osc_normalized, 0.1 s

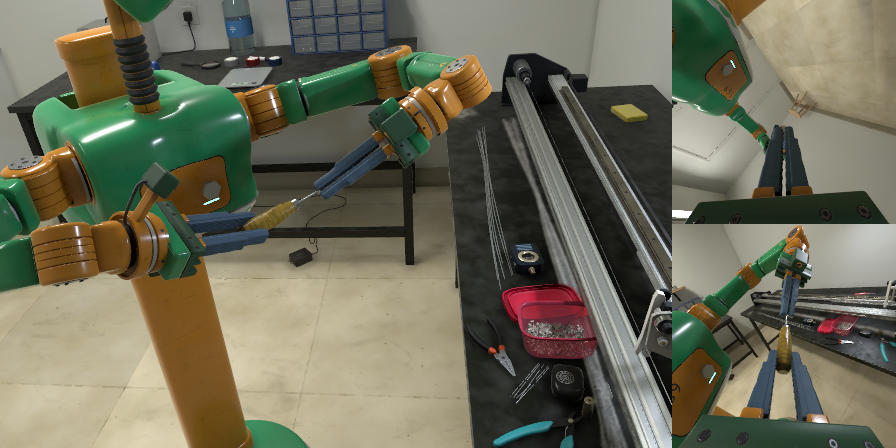R 323 1 294, -17 92 -36, 91 0 -41, 19. L 330 115 308, -26 -86 -43, 74 11 -67, 3. Camera 887 -262 661, -70 49 -52, 61 79 -9

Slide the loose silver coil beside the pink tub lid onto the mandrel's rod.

[0.000, 0.000, 0.000, 0.000, 0.000, 0.000, 1.00, -0.004, 0.001, 0.002, 0.000, 0.000, 0.000, 1.00]
